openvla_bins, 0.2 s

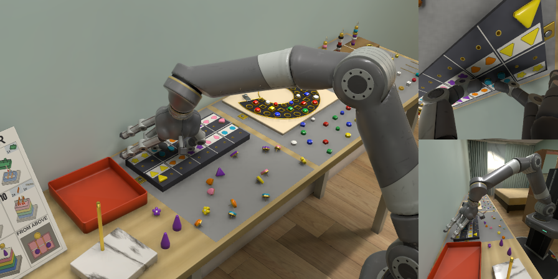R -100 22 1497, -18 52 84, -98 -2 -20, 22, tips 0 -24 158, 30 124 157, 0 21 160, -30 123 158. Base. Camera 939, 5 -80 -59

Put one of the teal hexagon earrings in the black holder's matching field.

128 123 123 128 128 128 37 128 128 128 128 128 128 128 128 128 128 128 128 128 128 128
